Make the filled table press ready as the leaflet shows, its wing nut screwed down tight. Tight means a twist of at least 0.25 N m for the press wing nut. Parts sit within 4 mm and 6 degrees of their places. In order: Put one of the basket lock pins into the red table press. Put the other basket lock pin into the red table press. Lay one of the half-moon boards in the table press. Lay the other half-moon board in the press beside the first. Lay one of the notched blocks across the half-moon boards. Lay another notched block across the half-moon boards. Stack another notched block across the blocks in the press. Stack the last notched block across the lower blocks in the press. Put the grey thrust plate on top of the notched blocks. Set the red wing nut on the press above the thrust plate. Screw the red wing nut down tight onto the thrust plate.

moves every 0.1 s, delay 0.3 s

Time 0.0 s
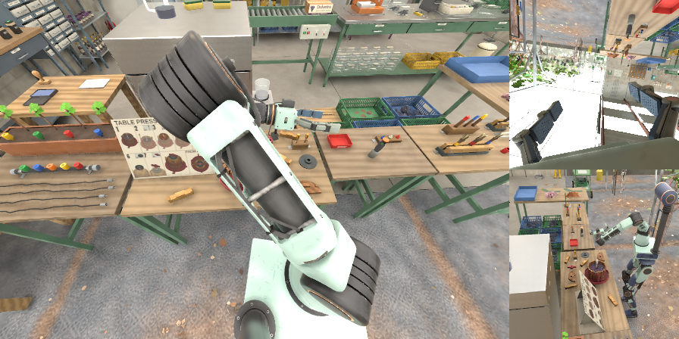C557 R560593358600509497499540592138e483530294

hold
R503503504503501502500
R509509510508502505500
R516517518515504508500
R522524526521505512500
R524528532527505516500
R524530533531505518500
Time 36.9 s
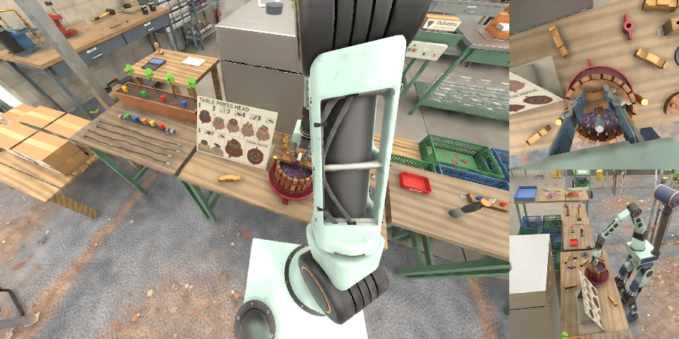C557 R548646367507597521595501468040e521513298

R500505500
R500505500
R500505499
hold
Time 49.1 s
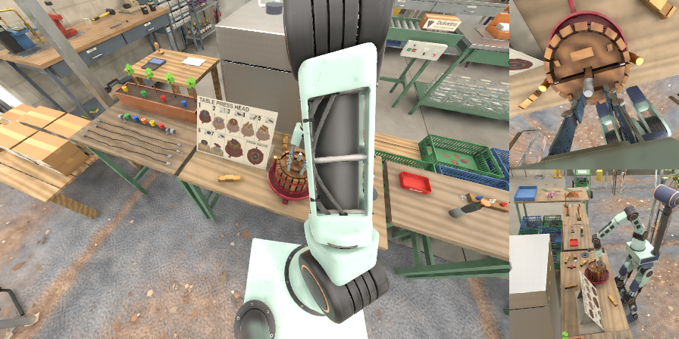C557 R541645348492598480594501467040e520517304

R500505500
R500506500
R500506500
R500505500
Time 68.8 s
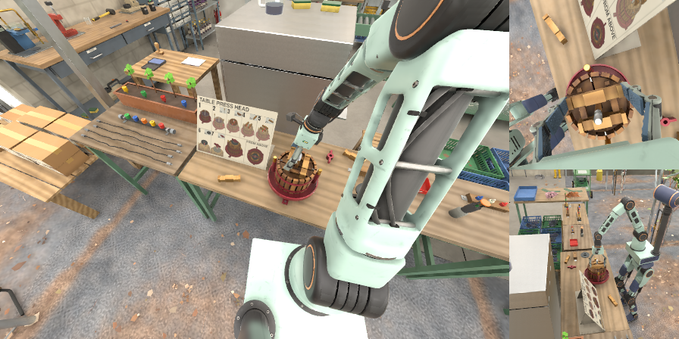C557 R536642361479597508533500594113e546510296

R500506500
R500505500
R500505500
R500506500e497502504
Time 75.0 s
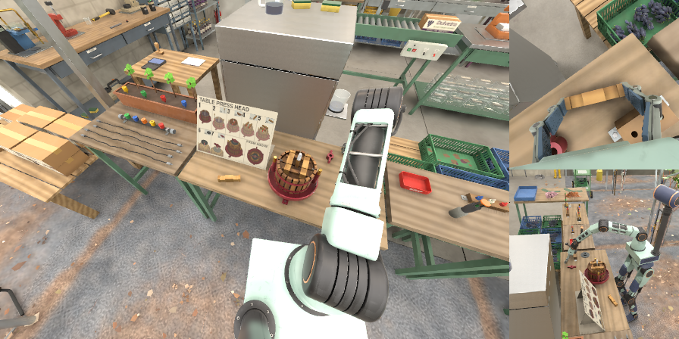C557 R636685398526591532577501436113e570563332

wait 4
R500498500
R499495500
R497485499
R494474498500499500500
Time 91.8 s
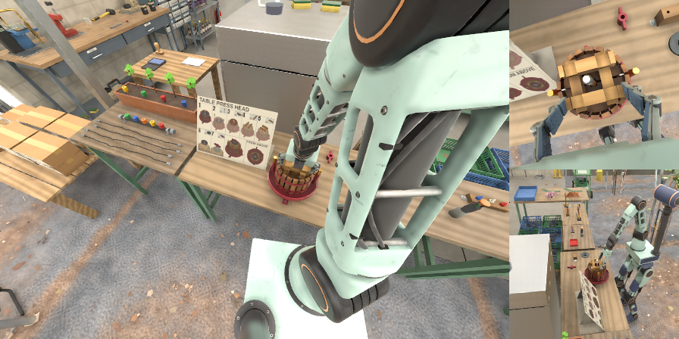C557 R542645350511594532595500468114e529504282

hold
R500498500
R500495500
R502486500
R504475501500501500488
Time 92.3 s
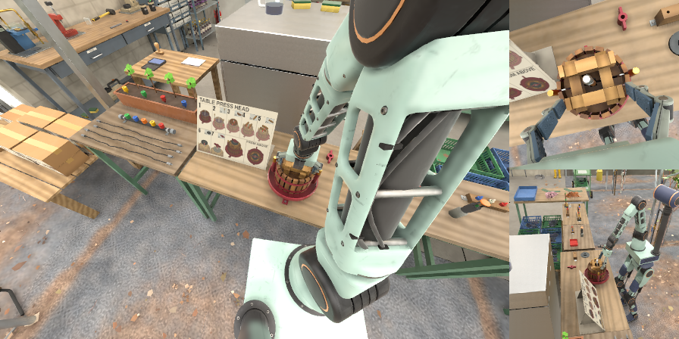C557 R542645350511594532595500468128e529504282

R511465503500505500500
R519458505500508500476
R531462506500510500500
R542470508500511500482
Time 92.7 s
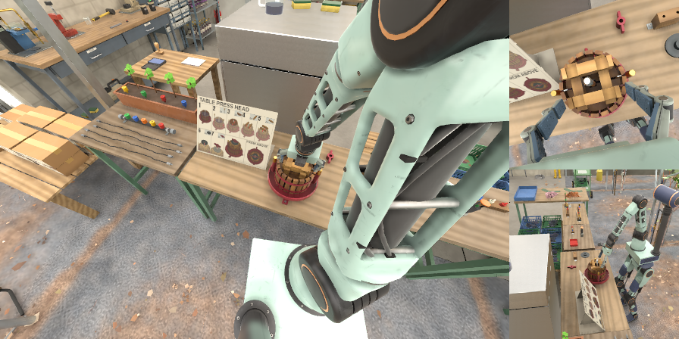C557 R543639350512594532594500467128e531502276

R550484507500511500500
R556496506500511499485
R558507501500512499500
R556515496500512499486
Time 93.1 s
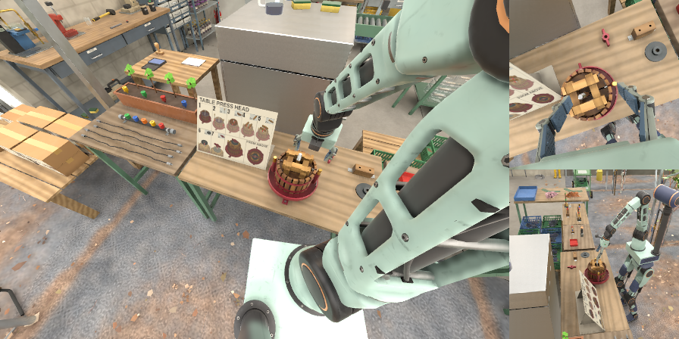C557 R558622353516594530588500453094e537500267

R556522490500512499500
R554527486500512499487
R550532483501511499500
R547535481501511499500
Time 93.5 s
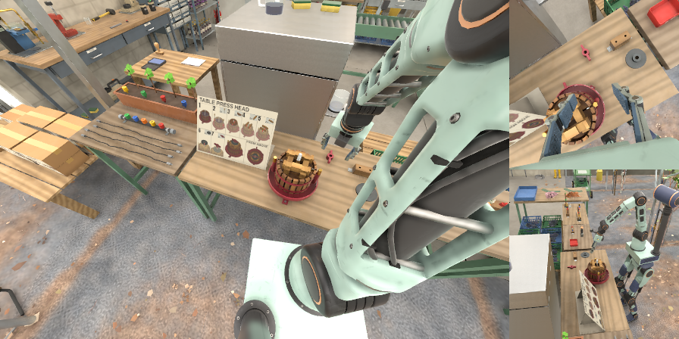C557 R582626353521594526579500438074e540502278

R547538484500508499500
R545539489500504500500
R544540492500502500500
R543541494
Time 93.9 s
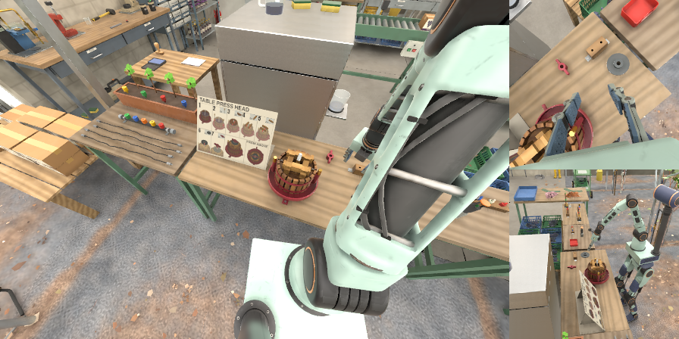C557 R602638347525594523569500427065e547506287

R539542497
R537543497
R530540498
R522534499
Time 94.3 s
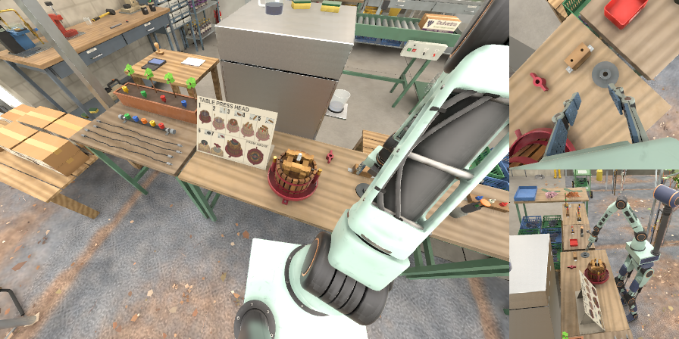C557 R623658344526594522565500424065e573520298

R514523500
R507511500
R502504500
hold
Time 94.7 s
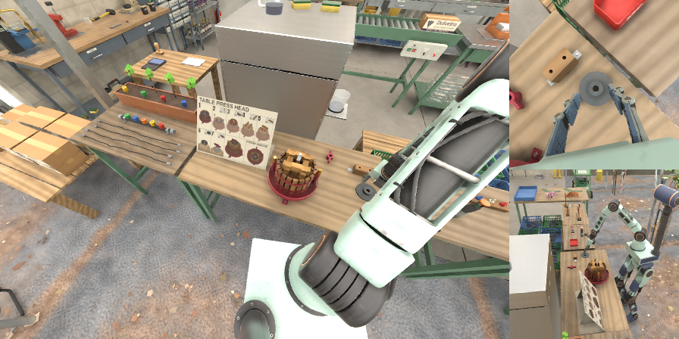C557 R635673343526594522565500424065e586530301

hold
hold
R500503500
R500507501
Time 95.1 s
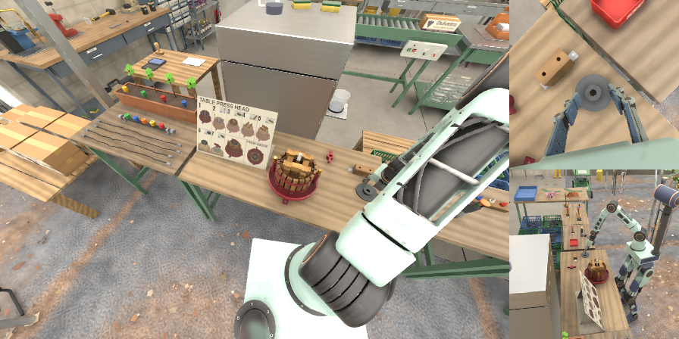C557 R637676343526594522566500424065e588532301

R500514504
R501517505
R501515504
R501509502
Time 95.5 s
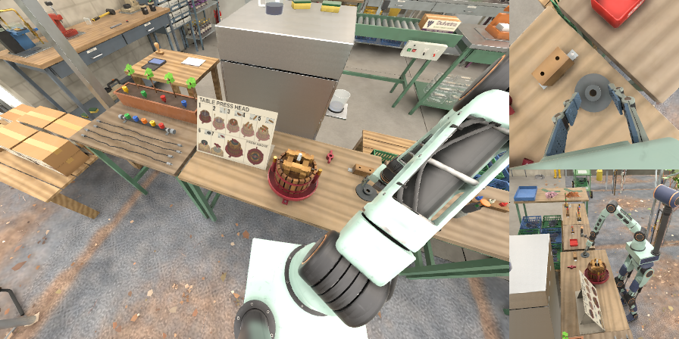C557 R637679344526594522566500424065e590535302

R500504501
hold
hold
R500500500500500500460
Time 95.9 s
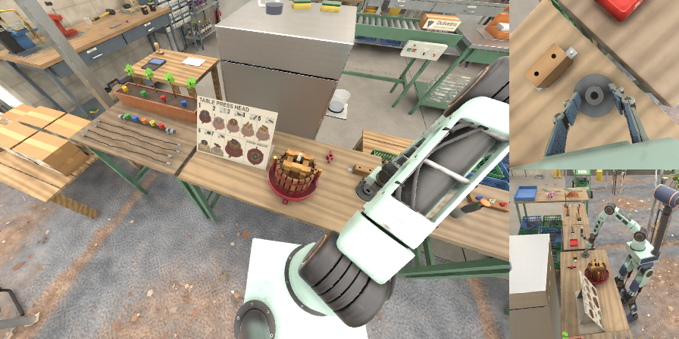C557 R637684345526594522566500424065e591538304

R500500500500500500460
R500500500500500500460
R500500499500500500460
R500501499500500500460
hold
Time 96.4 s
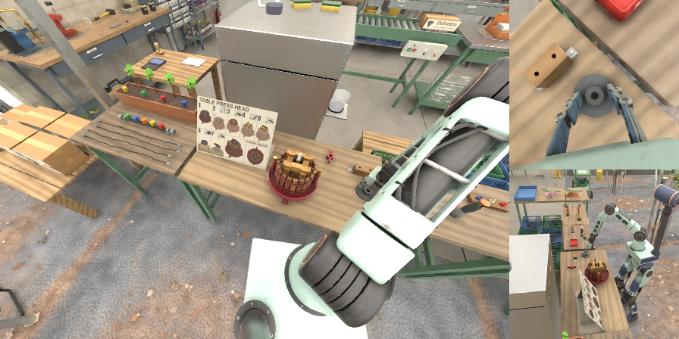C557 R637683345526594522566500424047e592538304

hold
hold
R500499500
R499495500
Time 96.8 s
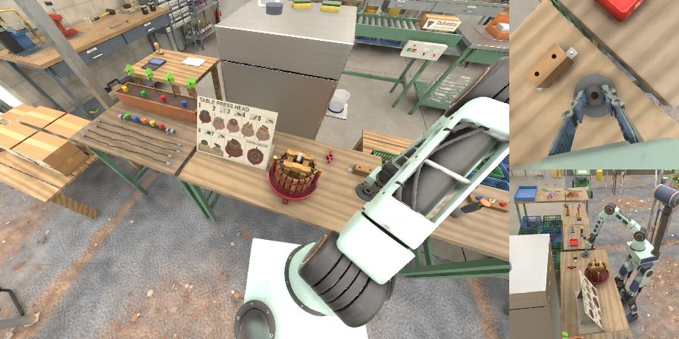C557 R637683345526594523566500424038e592538304

R498483500500498500500
R494469502500495500500
R486458503500490500500
R477452504500485500500
R469450505500481500500
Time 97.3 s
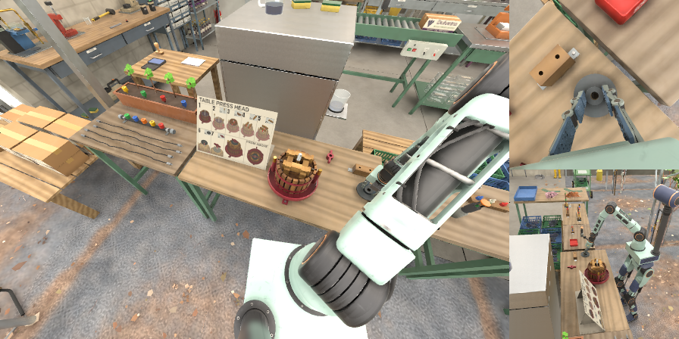C557 R636679345525594523567500426038e590536303

R462452506500479500500
R458456507500479500500
R455457508500479500500
R452459509500478501500
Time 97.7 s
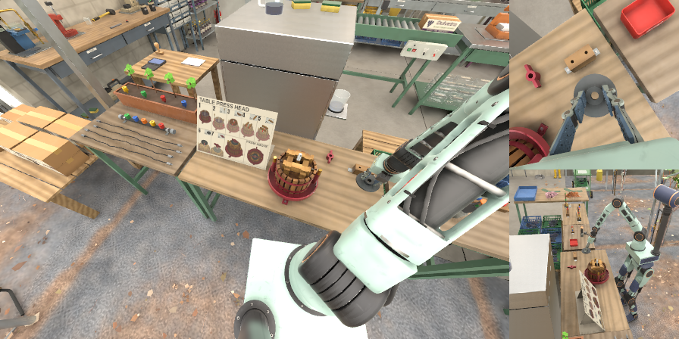C557 R625659346519594528583500444038e582521292

R451462509501478501500
R451465511501479500500
R451467513500480500500
R450469517500479501500
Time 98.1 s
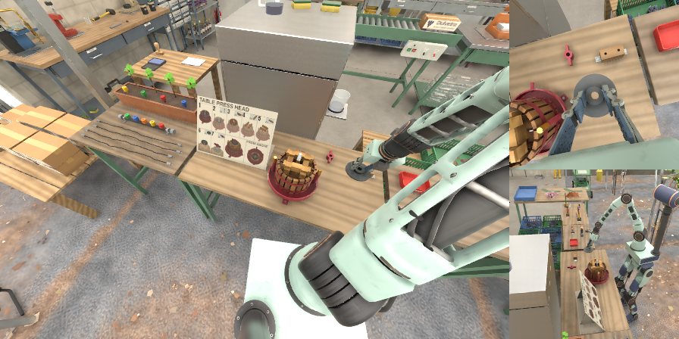C557 R605641349510594532596500473038e571509279

R449470519500479501500
R448474518500479501500
R445478515501479501500
R443483509501479500500
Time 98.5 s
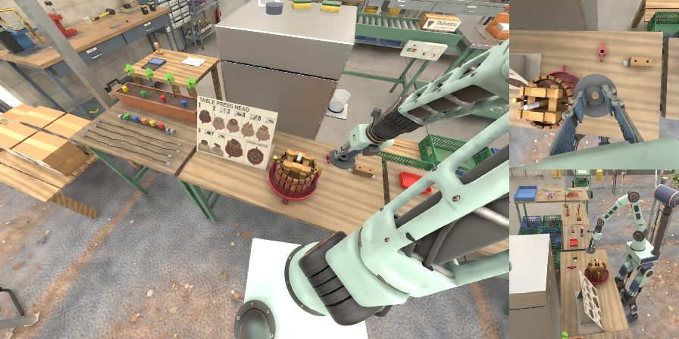C557 R581626355498594534600500507038e559503270

R444489502501481500500
R450498498500486501500
R461506496500491501500
R476509497
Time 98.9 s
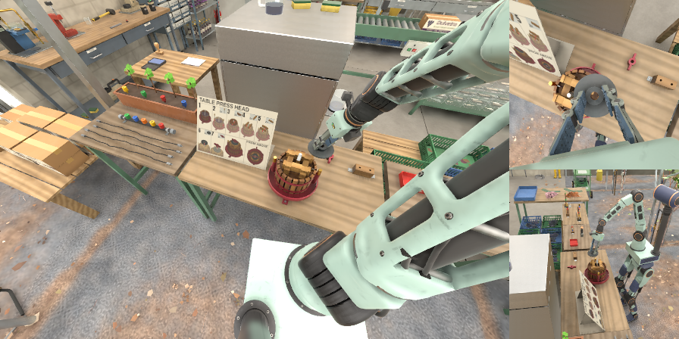C557 R560620359490594532594499533038e553501268

R488507498
R497505500
R500504500
hold
